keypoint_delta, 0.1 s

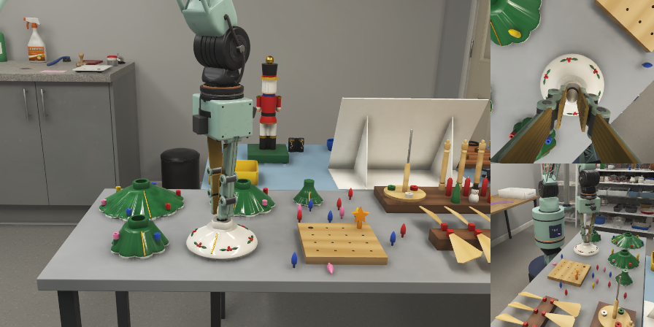R -46 418 1013, 0 100 0, 52 0 -85, 21. Base. Camera 513, 0 30 95, 100 -1 0

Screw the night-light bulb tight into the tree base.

R499503499512500502489500501 B500500500
